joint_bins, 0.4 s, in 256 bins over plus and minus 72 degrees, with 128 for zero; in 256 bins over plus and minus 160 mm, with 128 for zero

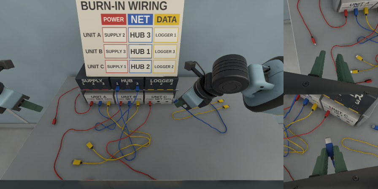R joints 98 51 -75 126 73 -78 32, 452 -149 180, 31 28 -91, 68 -73 1, 14. L joints 84 85 -56 127 86 -80 21, 414 383 203, 30 -11 -95, -35 -94 0, 25. Torso joints 453. Base. Head 0 48. Camera 164 0 547, 67 0 -74, 0 -100 0

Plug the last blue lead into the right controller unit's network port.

128 105 124 111 112 119 158 0 128 128 128 128 128 128 128 58 128 128 128 128 128 128
